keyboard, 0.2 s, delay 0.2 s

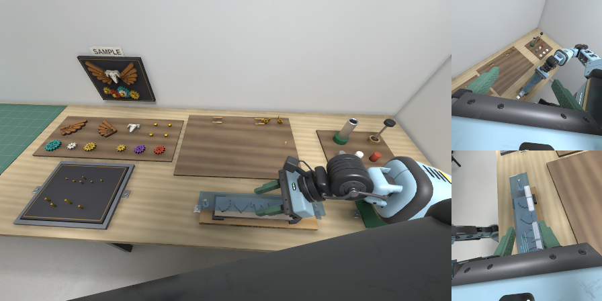R 91 454 196, -73 68 5, 6 -1 100, 50. L -117 5 206, 66 64 41, 53 0 -85, 110. Base. Head -11 51. Camera 534, 0 78 63, 100 0 0

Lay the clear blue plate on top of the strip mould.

R> d1 f4 x6
